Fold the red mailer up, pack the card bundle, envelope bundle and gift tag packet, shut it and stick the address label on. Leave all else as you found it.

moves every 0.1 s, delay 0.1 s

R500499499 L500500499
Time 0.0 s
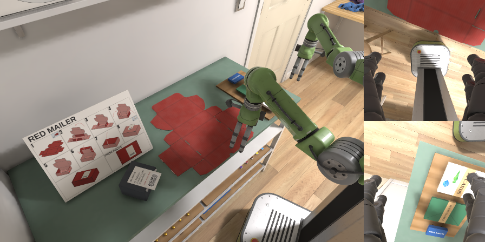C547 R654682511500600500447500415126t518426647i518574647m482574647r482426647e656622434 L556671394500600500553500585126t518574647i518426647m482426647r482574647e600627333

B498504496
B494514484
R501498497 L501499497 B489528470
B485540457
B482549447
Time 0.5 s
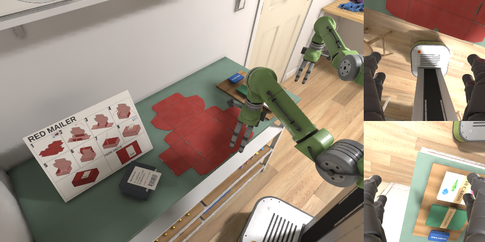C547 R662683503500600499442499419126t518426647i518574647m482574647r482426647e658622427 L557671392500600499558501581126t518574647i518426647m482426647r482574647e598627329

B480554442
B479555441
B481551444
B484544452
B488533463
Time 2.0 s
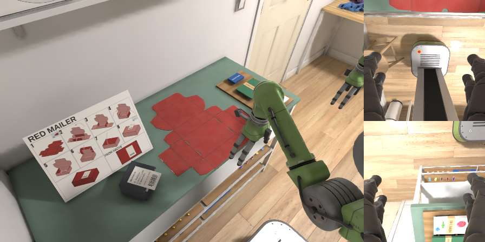C547 R689682456500600500422500437126t518426647i518574647m482574647r482426647e665622383 L558671377500600500578500563126t518574647i518426647m482426647r482574647e580627305

hold
R500502499 L501502500
R500508498e500508500 L500508498e500508500
R500515498e500516500 L499515498e500516500
R500520498e500521500 L499522498e500521500
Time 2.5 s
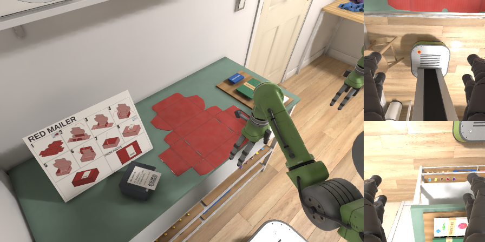C547 R689685456500600500422500437126t518426647i518574647m482574647r482426647e665624383 L558674377500600500578500563126t518574647i518426647m482426647r482574647e580628306

R500523499e500523500 L500524498e500523499
R500524499e500523500 L500524499e500523499
R500522499e500522500 L500522499e500522500
R500521499e500522500 L500521499e500522500
R500521498e500522500 L501521498e500522500
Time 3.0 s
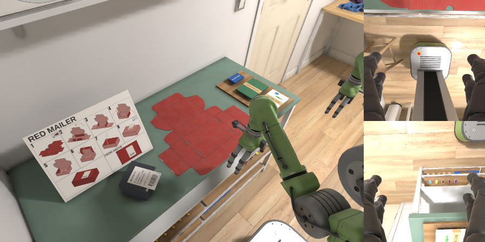C547 R689698456500600500422500437126t518426647i518574647m482574647r482426647e665636383 L558687377500600500578500563126t518574647i518426647m482426647r482574647e580640305

R500520498e500521500 L500520498e500521500
R500519499e500520500 L500520499e500521500
R500518499e500520500 L500519499e500520500
R500516499e500519500 L500516499e500519500
R500510499e500515500 L500510499e500514501
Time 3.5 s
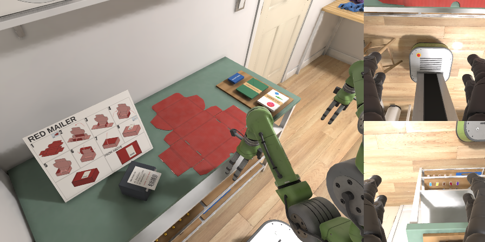C547 R689709456500600500422500437126t518426647i518574647m482574647r482426647e665648383 L558698377500600500578500563126t518574647i518426647m482426647r482574647e580652305

hold
hold
hold
hold
hold
Lt500501500i500499500m500499500r500501500
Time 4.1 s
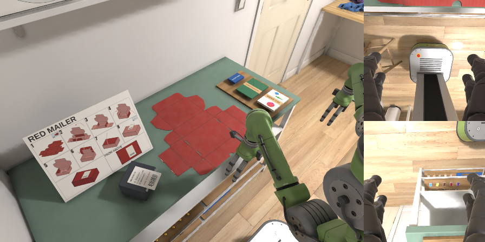C547 R689711456500600500422500437126t518426647i518574647m482574647r482426647e665651383 L558700377500600500578500563126t518574647i518426647m482426647r482574647e580655306

Lt500507497i500493497m500493497r500507497
Lt500516490i500483491m500483491r500517491
Lt500522484i500477485m500477485r500523485
Lt500521484i500479485m500479485r500521485
Lt500512489
hold
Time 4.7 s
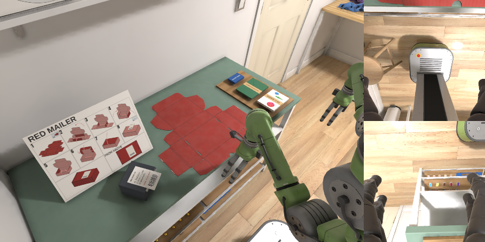C547 R689711456500600500422500437126t518426647i518574647m482574647r482426647e665651383 L558700377500600500578500563126t518599630i518402632m482402632r482598632e580655306

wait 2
Rt500499499i500501499m500501499r500499499
Rt500493496i500508496m500508496r500492496
Rt500483490i500517491m500517491r500483491
Rt500477484i500524485m500524485r500476485
Rt500481484i500521485m500521485r500479485
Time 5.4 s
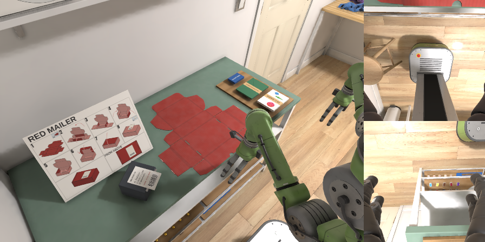C547 R689711456500600500422500437126t518418642i518581643m482581643r482419643e665651383 L558700377500600500578500563126t518600627i518398629m482398629r482602629e580655306

Rt500489490
hold
hold
hold
R496492504502500499500 L490495504503498502500
R491484511504500498500e498501503 L479489510505495504500
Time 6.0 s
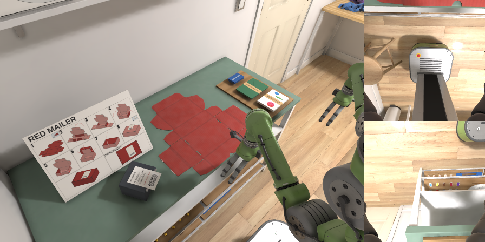C547 R689711456500600500422500437126t518399627i518600630m482600630r482400630e665651383 L558700377500600500578500563126t518600627i518398629m482398629r482602629e580655306

R486476517505501498500e497500506 L468483515508493507500e497501506
R480469522507501498500 L459480517510491509500
R473463526509502498500 L449476517511488512500
R468461527510504499500 L441475516512486514500
R465462526511505500500 L439477511511485516500
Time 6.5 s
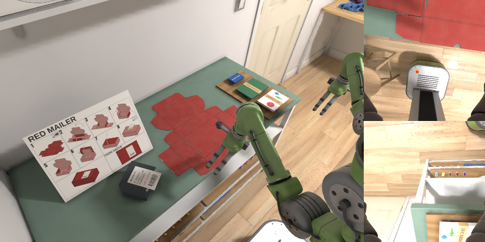C547 R680697467504599511421510439126t518399627i518600630m482600630r482400630e663649386 L539691386485598513567500574126t518600627i518398629m482398629r482602629e576656311

R463466524511505502500 L441481506510485516500
R463470521510506504500 L445485502509486516500
R462474519509506505500 L448488499507487517500
R462479517508507506500 L451491496506488517500
R461481517508507507500 L454493494505489517500
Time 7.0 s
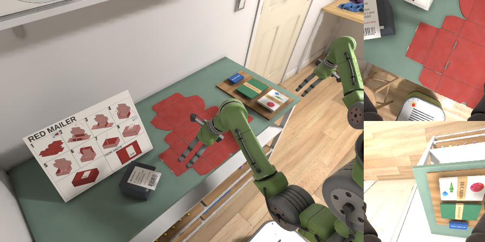C547 R660680481504596529415518451126t518399627i518600630m482600630r482400630e658644390 L506681391454586521545502589126t518600627i518398629m482398629r482602629e571659317

R461484515508508508500 L457496493503490518500
R461488513507508509500 L461498492502491518500
R461491513505508510500 L465499492502493518500
R462493512504509511500 L469500494501495518500
R462495511504509511500 L472499496499497519500
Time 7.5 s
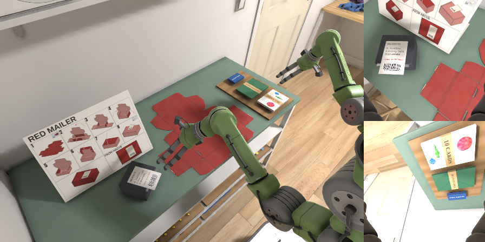C547 R638672491495591541406510467126t518399627i518600630m482600630r482400630e653642394 L483679388427567516527507596126t518600627i518398629m482398629r482602629e569664318

R462498510504509512500 L475499497498499520500
R462500510503510512500 L479498500498501520500
R462502510502510512500 L483498504497504520500
R463504509501510513500 L488497509496507520500
R464506508501510513500 L492496514496509520500
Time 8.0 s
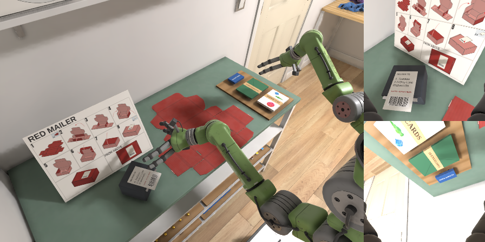C547 R617672498485587547402490486126t518399627i518600630m482600630r482400630e647642398 L469677388409538514522518596126t518600627i518398629m482398629r482602629e569669317

R464507507501510513500 L497495520495512520500
R464508507500510513500 L501495524493514520500
R465509507499510513500 L506497529492516519500
R465510506498511513500 L510499533491519517500
R465511505498511513500 L515501537489521516500
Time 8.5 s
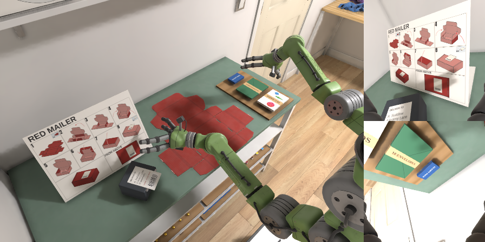C547 R596676503474582551406467505126t518399627i518600630m482600630r482400630e641642402 L467674401406506533533538586126t518600627i518398629m482398629r482602629e570674316

R467512504498510513500 L518503539487522516500
R467512502498510513500 L520506540485523514500
R468512502497510513500 L521510539483523513500
R468511501497510513500e487514507 L520513537481523512500
R468512500496510513500 L517517533479521511500
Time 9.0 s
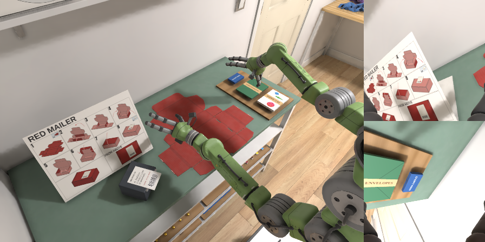C547 R577682506466577553419447526126t518399627i518600630m482600630r482400630e635643405 L477676423426496567547568556126t518600627i518398629m482398629r482602629e568675318

R470511499496510512500 L510517526477518509500
R473511498497509511500 L504517519476516508500
R476508497497507510500 L496514509476512507500
R478507496497506508500 L488511501477507507500
R479506496497506508500 L483508497478505506500e481465514
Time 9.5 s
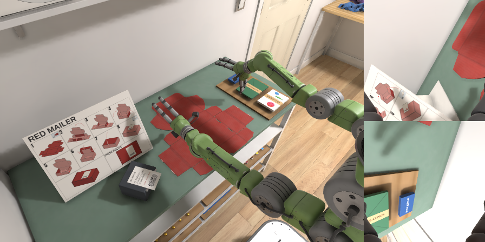C547 R560688507459573554438434543126t518399627i518600630m482600630r482400630e628646408 L482686436448517584543590508126t518600627i518398629m482398629r482602629e560653326

R482505496498505507500 L480505492479503505500e485481509
R485504496498505506500 L475501486480499505500e486486507
R486503495498504506500 L473496484482497505500e488486506
R488502496498503505500 L474495483485496504500e489489505
R491501497499502504500e496498502 L478494484488496503500e491495504
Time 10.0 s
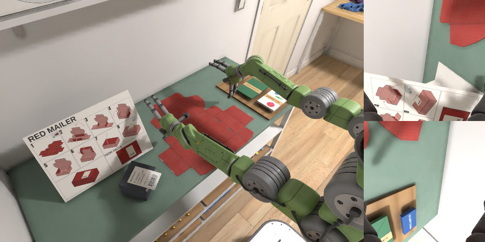C547 R550691505455570555452429552126t518399627i518600630m482600630r482400630e624646408 L470688432448541575532591473126t518600627i518398629m482398629r482602629e553642330

R495500497 L488495490493498502500e495498502
Le497499502
R501499499500500500500
hold
hold
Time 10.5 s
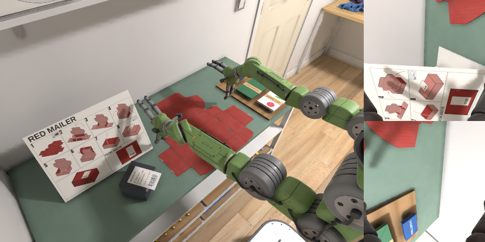C547 R547692504454569555455428553126t518399627i518600630m482600630r482400630e623646408 L463687428444547568530588464126t518600627i518398629m482398629r482602629e551640330

hold
R501499498
R502498498
hold
hold
R501501499 L502500499
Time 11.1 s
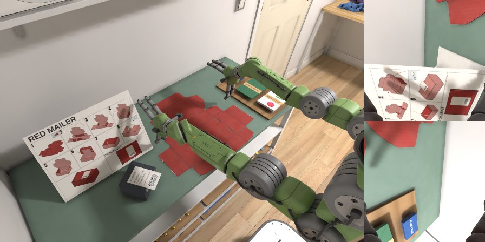C547 R547691504454570555455428553126t518399627i518600630m482600630r482400630e623646408 L463687428444547568530588464126t518600627i518398629m482398629r482602629e551640331

R501507499e499499502 L502507499e500508501
R501515499 L501514498
R501522499 L501522498
R501525500 L502525499500499500500
R502522499 L502522499
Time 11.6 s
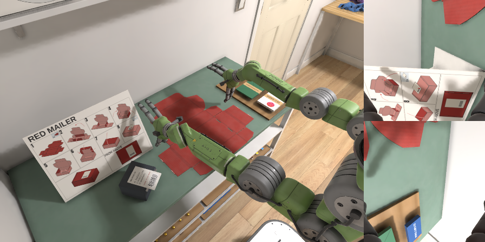C547 R547698504454570555455428553126t518399627i518600630m482600630r482400630e623647408 L463693427444547568530588464126t518600627i518398629m482398629r482602629e551644331

R502515499 L502515499
R502508498 L502507498
hold
hold
hold
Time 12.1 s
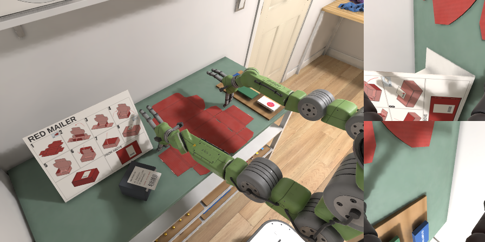C547 R548705504454569555455428553126t518399627i518600630m482600630r482400630e623649408 L464700427443547567530588464126t518600627i518398629m482398629r482602629e551647331

hold
R501501500 L500501500
R501503500e498498502 L500503499e499506501
R501504499e498499503 L501504499e499508501
R500504499 L501505499
